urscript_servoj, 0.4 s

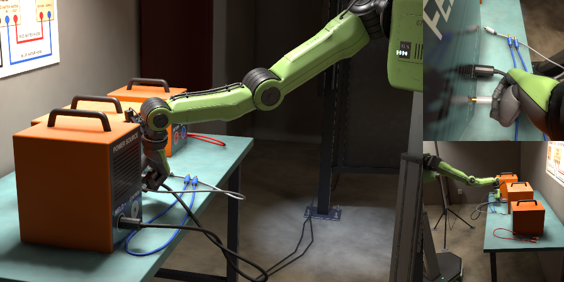R joints 49 20 36 -86 158, 623 -430 44, 56 -11 -82, -82 -22 -53, 0, tips 13 37 106, 19 54 109, 6 45 62, -10 43 55. Torso joints 806. Base. Camera 1367 856 588, -59 -77 -27, -80 60 1
servoj([0.8566, 0.3508, 0.6217, -1.4992, 2.7551])
rq_move(255)
set_thumb([0.013, 0.037, 0.106])
set_index([0.019, 0.054, 0.109])
set_middle([0.006, 0.045, 0.062])
set_ring([-0.010, 0.043, 0.055])
set_torso([0.806])
set_base([0.000, 0.000, 0.0000])

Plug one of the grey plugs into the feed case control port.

servoj([0.8823, 0.3593, 0.5806, -1.4767, 2.7485])
set_thumb([0.019, 0.050, 0.099])
set_index([0.021, 0.041, 0.100])
set_base([0.000, 0.000, -0.0005])
